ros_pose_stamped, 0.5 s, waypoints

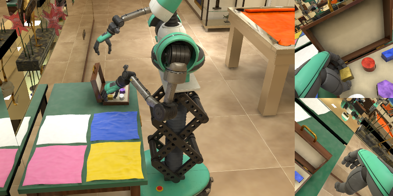R 394 -343 1027, 0 -1 -100, 100 9 0, 52, tips 15 13 125, 21 80 126, 4 80 126, -12 81 122, -28 83 109. L 361 -99 841, 6 -27 -96, -100 4 -7, 35, tips 15 -22 124, 21 -72 125, 5 -73 125, -12 -68 121, -27 -70 109. Base. Camera 290 1479 1806, -8 -84 -53, -100 10 0
right_pose: {position: {x: 0.3942, y: -0.3427, z: 1.0270}, orientation: {x: 0.673, y: 0.740, z: -0.001, w: 0.004}}
right_gripper: {position: 0.0522}
right_thumb: {thumb_x: 0.0151, thumb_y: 0.0130, thumb_z: 0.1246}
right_index: {index_x: 0.0209, index_y: 0.0802, index_z: 0.1256}
right_middle: {middle_x: 0.0042, middle_y: 0.0803, middle_z: 0.1255}
right_ring: {ring_x: -0.0124, ring_y: 0.0811, ring_z: 0.1218}
right_little: {little_x: -0.0278, little_y: 0.0827, little_z: 0.1095}
left_pose: {position: {x: 0.3609, y: -0.0994, z: 0.8407}, orientation: {x: 0.681, y: -0.719, z: 0.117, w: 0.071}}
left_gripper: {position: 0.0350}
left_thumb: {thumb_x: 0.0149, thumb_y: -0.0223, thumb_z: 0.1239}
left_index: {index_x: 0.0209, index_y: -0.0715, index_z: 0.1252}
left_middle: {middle_x: 0.0045, middle_y: -0.0731, middle_z: 0.1250}
left_ring: {ring_x: -0.0118, ring_y: -0.0676, ring_z: 0.1213}
left_little: {little_x: -0.0274, little_y: -0.0697, little_z: 0.1091}
base: {forward: 0.0000, left: 0.0000, turn_left: 0.000}

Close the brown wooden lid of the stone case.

right_pose: {position: {x: 0.3948, y: -0.3423, z: 1.0272}, orientation: {x: 0.672, y: 0.740, z: -0.002, w: 0.003}}
right_gripper: {position: 0.0519}
right_thumb: {thumb_x: 0.0150, thumb_y: 0.0133, thumb_z: 0.1246}
right_index: {index_x: 0.0209, index_y: 0.0804, index_z: 0.1256}
right_middle: {middle_x: 0.0042, middle_y: 0.0805, middle_z: 0.1255}
right_ring: {ring_x: -0.0125, ring_y: 0.0816, ring_z: 0.1218}
right_little: {little_x: -0.0278, little_y: 0.0827, little_z: 0.1094}
left_pose: {position: {x: 0.3620, y: -0.0681, z: 0.8878}, orientation: {x: 0.679, y: -0.722, z: 0.110, w: 0.073}}
left_gripper: {position: 0.0413}
left_thumb: {thumb_x: 0.0148, thumb_y: -0.0187, thumb_z: 0.1239}
left_index: {index_x: 0.0209, index_y: -0.0749, index_z: 0.1253}
left_middle: {middle_x: 0.0045, middle_y: -0.0761, middle_z: 0.1249}
left_ring: {ring_x: -0.0119, ring_y: -0.0750, ring_z: 0.1214}
left_little: {little_x: -0.0274, little_y: -0.0771, little_z: 0.1091}
base: {forward: 0.0000, left: 0.0001, turn_left: 0.000}
